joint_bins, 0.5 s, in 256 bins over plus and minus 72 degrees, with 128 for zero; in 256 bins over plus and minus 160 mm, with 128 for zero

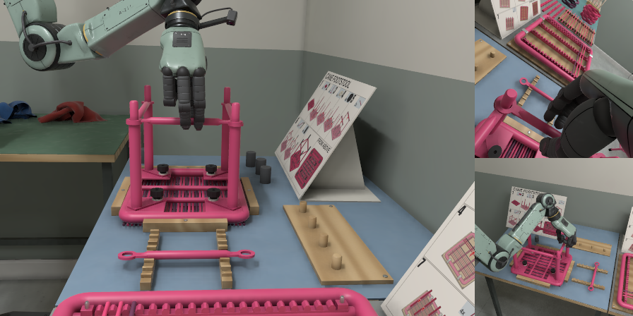R joints 17 17 102 -30 -104 60, 560 -235 213, 1 11 -99, 4 -99 -11, 25, tips 19 34 149, 31 78 151, 8 78 150, -13 48 79. Torso joints 787. Base. Camera 630 -1100 372, 2 96 -27, 100 -1 3

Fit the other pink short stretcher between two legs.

131 132 129 128 124 123 30 129 132 127 127 124 127 128 125 127 128 128 128 128 128 128 128
